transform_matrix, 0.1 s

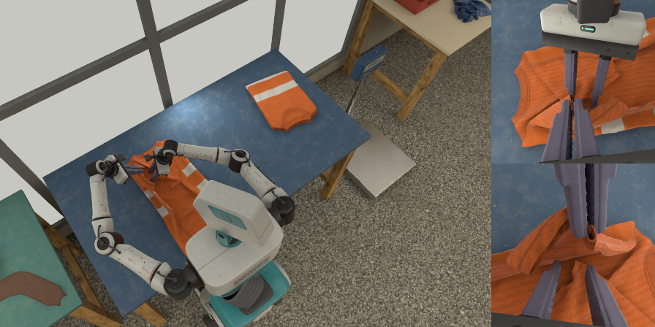R 619 74 60, 23 41 -88, 93 -36 7, 36. L 628 114 147, 8 -59 -81, -100 -2 -8, 4. Base. Camera -298 249 1684, 38 -31 -87, -60 -80 3
right matrix: 0.291 0.929 0.227 0.619 0.835 -0.363 0.414 0.074 0.467 0.068 -0.881 0.060; gripper: 0.036
left matrix: -0.033 -0.996 0.080 0.628 -0.811 -0.020 -0.585 0.114 0.585 -0.084 -0.807 0.147; gripper: 0.004
base: 0.000 0.000 0.000

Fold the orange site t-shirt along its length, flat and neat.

right matrix: 0.261 0.937 0.231 0.618 0.843 -0.338 0.418 0.068 0.470 0.085 -0.878 0.071
left matrix: -0.026 -0.996 0.085 0.628 -0.811 -0.028 -0.584 0.114 0.585 -0.084 -0.807 0.147; gripper: 0.006
